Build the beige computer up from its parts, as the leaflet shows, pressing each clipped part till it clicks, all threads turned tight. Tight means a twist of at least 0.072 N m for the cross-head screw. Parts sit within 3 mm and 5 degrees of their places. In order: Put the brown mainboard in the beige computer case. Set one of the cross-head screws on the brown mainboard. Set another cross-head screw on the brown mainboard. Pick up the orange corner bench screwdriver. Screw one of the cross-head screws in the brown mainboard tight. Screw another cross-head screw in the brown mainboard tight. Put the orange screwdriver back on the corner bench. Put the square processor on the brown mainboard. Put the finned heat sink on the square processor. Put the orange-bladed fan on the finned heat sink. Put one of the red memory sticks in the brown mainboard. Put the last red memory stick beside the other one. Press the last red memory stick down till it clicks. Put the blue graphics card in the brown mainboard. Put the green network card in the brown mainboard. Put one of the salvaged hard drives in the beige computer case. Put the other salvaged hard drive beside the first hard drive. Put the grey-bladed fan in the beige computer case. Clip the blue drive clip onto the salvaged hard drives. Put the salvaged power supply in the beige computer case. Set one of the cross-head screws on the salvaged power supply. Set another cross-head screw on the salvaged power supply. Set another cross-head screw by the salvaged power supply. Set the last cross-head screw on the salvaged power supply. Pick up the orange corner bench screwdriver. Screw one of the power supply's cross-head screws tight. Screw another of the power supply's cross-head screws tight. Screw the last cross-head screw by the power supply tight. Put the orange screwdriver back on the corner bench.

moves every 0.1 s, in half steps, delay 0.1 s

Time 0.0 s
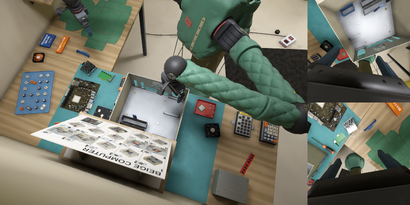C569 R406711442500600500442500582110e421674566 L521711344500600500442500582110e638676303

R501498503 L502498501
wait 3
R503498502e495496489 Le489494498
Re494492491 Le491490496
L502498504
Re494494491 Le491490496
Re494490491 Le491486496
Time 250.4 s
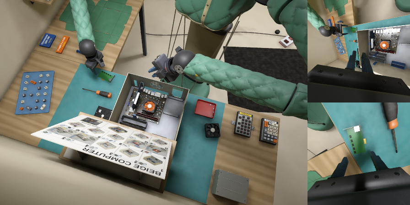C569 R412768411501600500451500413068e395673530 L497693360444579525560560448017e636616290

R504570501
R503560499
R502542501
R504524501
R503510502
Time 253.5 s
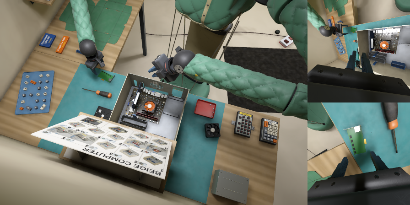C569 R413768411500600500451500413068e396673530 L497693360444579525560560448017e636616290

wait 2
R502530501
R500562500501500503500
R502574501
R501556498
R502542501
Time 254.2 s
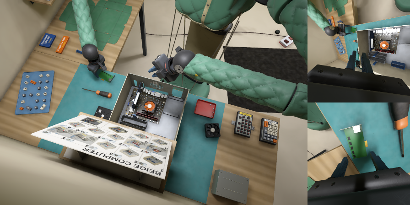C569 R413778410500600500451500413068e397678528 L497693360444579525560560448017e636616290

R503524499
R502510501
R503504502500500500460
R503504502500500500460
R503504502500500500460
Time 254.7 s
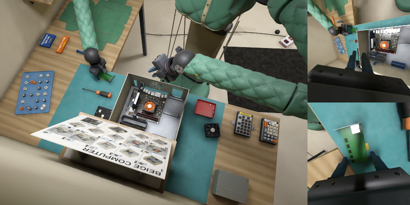C569 R412784410499600500451500413065e398681526 L498693360444579525560560448017e636616290

R499500497500500500516
R499500497
hold
hold
hold
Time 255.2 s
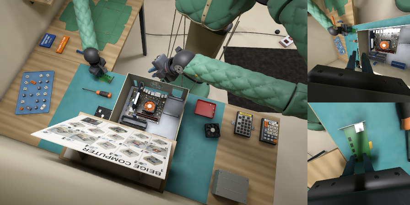C569 R412784410500600500451500413025e398681527 L497693360444579525560560448017e636616290

R503498502
hold
hold
hold
R502498501500500500509
hold
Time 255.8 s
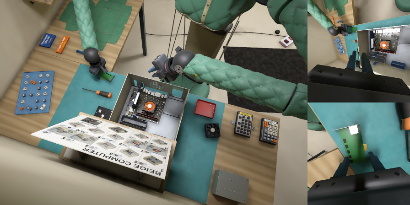C569 R412784410500600500451500413059e398681527 L497693360444579525560560448017e636616290

hold
hold
R503486502
R503464502
R502442501
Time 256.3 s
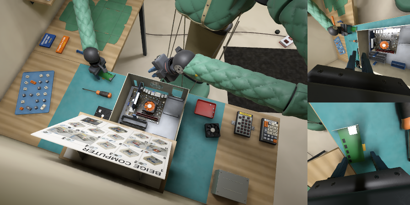C569 R412782410500600500451500413068e398680527 L497693360444579525560560448017e636616290

R503426499
R504430501
R504452501
R503476499
hold
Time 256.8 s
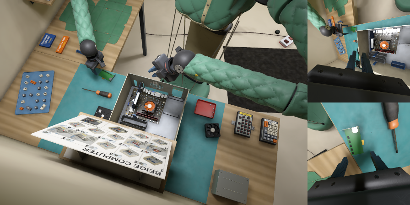C569 R413768411500600500451500413068e396674530 L497693360444579525560560448017e636616290

hold
hold
hold
R506528509502502501500
R509560516502504501500
R508572513500504500500
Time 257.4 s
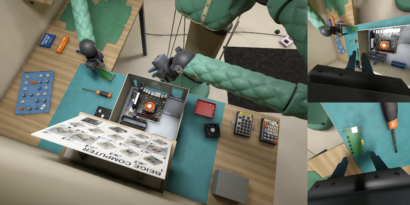C569 R412770411500600500450500413068e396675530 L497693360444579525560560448017e636616290

R504562508
R502544504
R503528502
R503510499
hold
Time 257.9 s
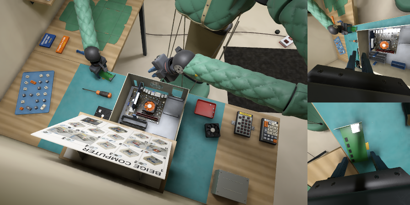C569 R413784413500600500449500414068e398681529 L497693360444579525560560448017e636616290

R503504502500500500460
R503504502500500500460
R503504502502500501460
R503506499502500501490
R503506499500500500490
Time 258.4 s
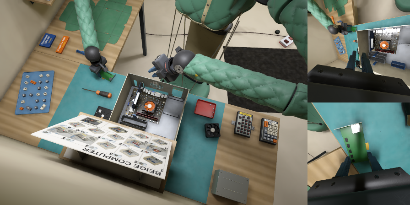C569 R413784413500600500449500414051e398681529 L497693360444579525560560448017e636616290

R503506499500500500490
hold
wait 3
R503480499501500498500e495494489 L475508505494486498500
R506454494502502494500e491484489 L446518509489470495500
R519430472503508481500 L429522515485462494500
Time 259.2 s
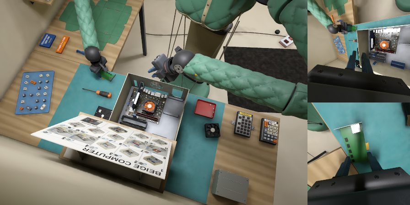C569 R414783413500600501449500414051e398680529 L496694360443579522563559449017e633616289

R534422450507514464500 L429522515485462494500
R544416435510518453500 L432520514483462496500
R552414427511518447500 L434520511483462496500
R552414427511518447500 L439520512485462497500
R553412425513518446500 L438520513486462495500
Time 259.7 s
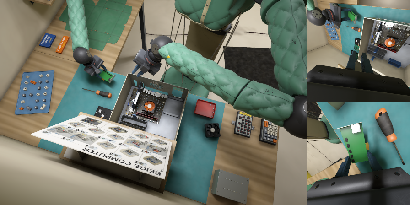C569 R421765400531595505442523422051e396680520 L477700363445583493580550466017e600622289

R549414427514518447500 L438518513485462494500
R549412424517516446500e506530412 L437520515485462494500
R546412425517516446500e508528409 L437520515485462494500
R546412425519514447500 L438520513485462494500
R542418432518512452500 L443516512486466495500
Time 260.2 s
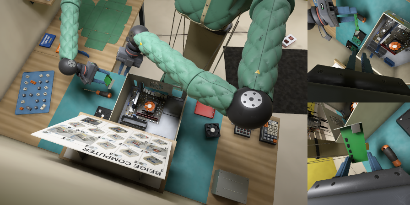C569 R433742380573568508451560436051e396686501 L459706367457583465590542490017e565626298

R538428441516510458500 L453514512488470497500
R528448459510508471500 L470508509489480498500
R517470478507506483500 L486504507494488498500
R510486492
hold
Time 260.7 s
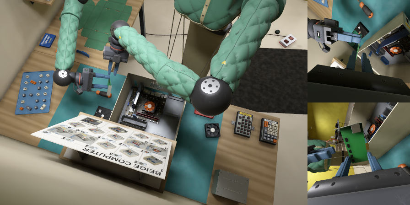C569 R440727367591540508469580448051e399691489 L448710369470580448592539507017e545630308

L503496499
hold
hold
hold
hold
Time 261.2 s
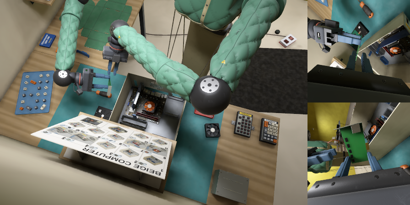C569 R441727366591540508470580448051e399692488 L447710369470580448592539507017e545630308

R502498501
hold
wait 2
L497514491e497508501
L492530480
L490532476
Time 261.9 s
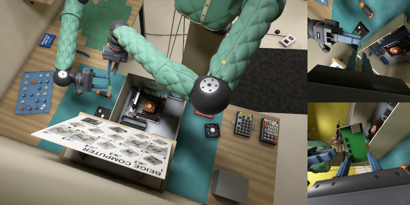C569 R441727366591540508470580448051e399692488 L447712368470580448592539507017e545630308

L493528478
L494522484502502501500
L498518489
hold
L503500499
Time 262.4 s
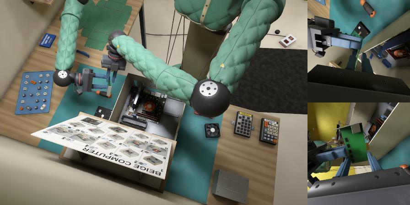C569 R440727366591540508470580448051e399692488 L444719363470580449592539507017e546634307

hold
L502498501500500500483
hold
hold
hold
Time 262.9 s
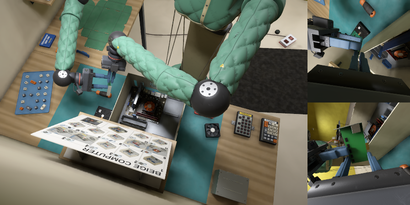C569 R441727366591540508470580448051e399692488 L444720363470580449592539507001e546634308

L504496501
hold
hold
hold
R502496501500500500518
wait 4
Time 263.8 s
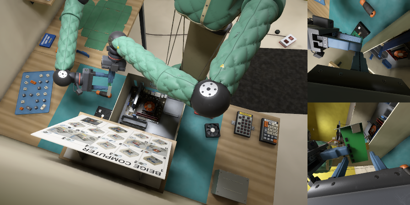C569 R440727366592540508470580449069e399692489 L444720363470580449592539507000e546634307

R504498501
R491492499
R463480497e496486478
R446472495
R445470496
R461478497 L507498500507486507500
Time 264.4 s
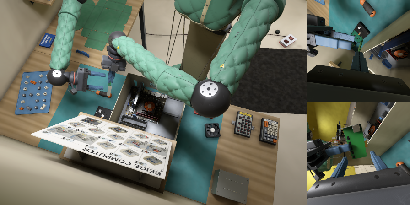C569 R433724366592539508470580448069e398689487 L444720363470580449592539507000e546634307

R477484499 L516500501520464516500
R491492499 L523502501532446524500
L525504502535440526500e538576487
L525504502535438526500e539572488
L524504504535438526500
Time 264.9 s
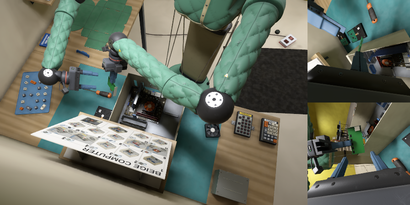C569 R427721365592540508470580448069e397687486 L447721363473586456577547544000e553646304

L522504503532438524500
L522504503533436522500
L522502503533436520500
L522502503532436517500e538564501
L523504501530436516500e533558505
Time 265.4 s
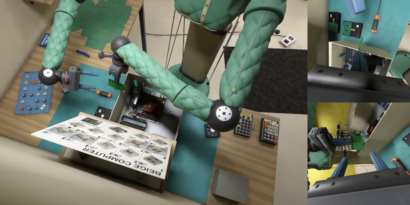C569 R427721365592540508470580448069e397687486 L453722364477592469527537589000e564665303

L524504504532434514500
L524502504533434512500
L522502503532432510500
L522502503529432507500
L524502504528432505500e525556517
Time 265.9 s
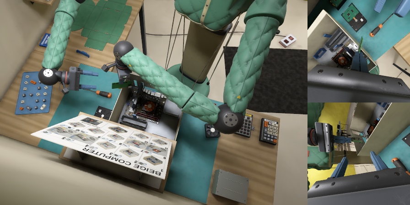C569 R427721365591540508470580448069e397687486 L458723364480597484467509594000e574681305

L525502502529432503500e525552517
L523502501528432502500e524552518
L524506504529430500500e525558524
L523510506529430500500e527560528
L520538513522446500500e526560530
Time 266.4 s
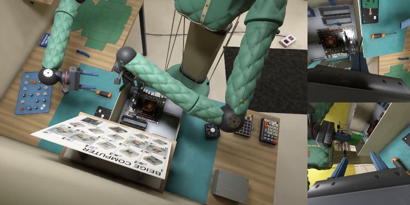C569 R427721365592540508470580448069e397687486 L463725365484599498418487555000e582696309

L518578524513468499500e525560531
L514604529e522556532
L511606527e519548530
L509594518499500502500e515538525
L506574509e511528519
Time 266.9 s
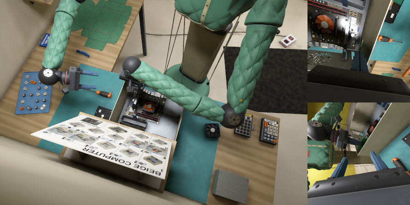C569 R427721365592540508470580448069e397687486 L467745370484599505406483530000e590710317

L505550503e505518513
L504530501
L503512499
hold
hold
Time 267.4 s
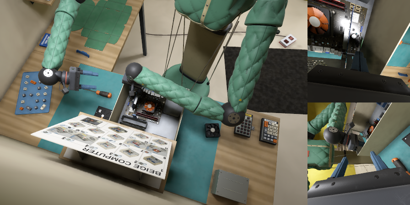C569 R427721365591540508470580448069e397687486 L467758371483599504406483530000e592715320

hold
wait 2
R504494501
L503496499
hold
hold
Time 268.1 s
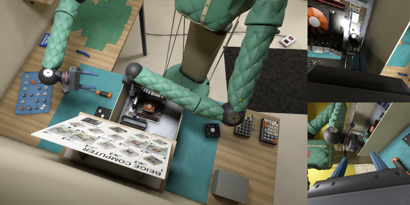C569 R427721365591540508470580448069e397687486 L467758371483598504406483530000e592715320

hold
L504516501
L504532501
L504532501
L504520501
L504510501
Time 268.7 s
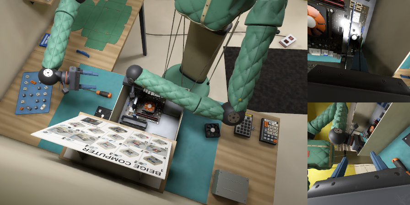C569 R427721365592540508470580448069e397687486 L467764371483599504406483530000e593717321

hold
hold
hold
L503498499
L503494499
hold
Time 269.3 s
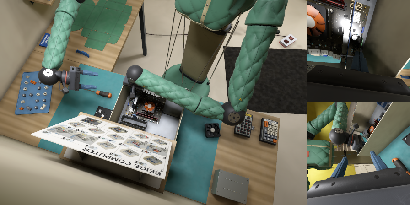C569 R427721365592540508470580448069e397687486 L468764371483598504406483530000e594717321

hold
L503498502
L502502501
hold
L503500499
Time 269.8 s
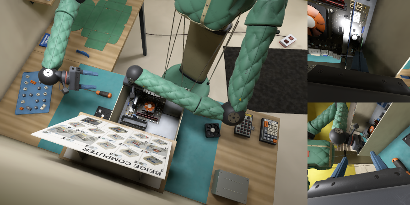C569 R427721365591540508470580448069e397687486 L467764371483598504406483530000e594717321

hold
hold
L503498499
L503494499
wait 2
L504500501
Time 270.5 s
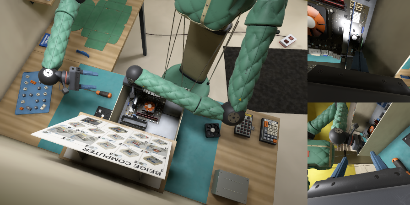C569 R427721365592540508470580448069e397687486 L467764371483599505406483530000e594717321

L504502501
hold
hold
L502496501
L502494501
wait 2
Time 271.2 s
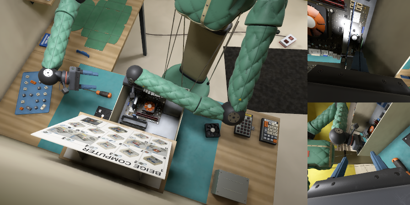C569 R427721365592540508470580448069e397687486 L467764371483599504406483530000e594717321

L503500499
L503502499
hold
hold
L503496502
L503494502
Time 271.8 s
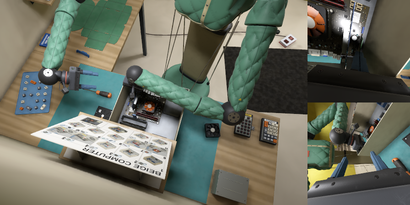C569 R427721365592540508470580448069e397687486 L467764371483599504406483530000e594717322

L502494501
hold
L502498501
L503502502
L504502501
hold
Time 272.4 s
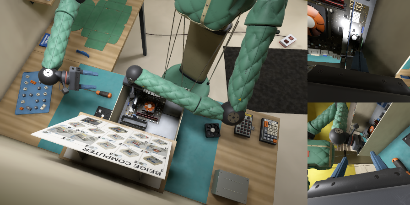C569 R427721365592540508470580448069e397687486 L467764371483598504406483530000e594717322

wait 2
L502496501
L503494499
L504494501e493494496
hold
L504500501
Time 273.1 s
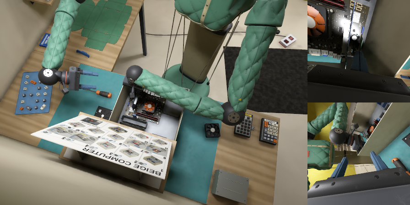C569 R427721365592540508470580448069e397687486 L468764371483598504406483530000e594717321

L504504501
hold
hold
L503496502
L503494502
L502494501
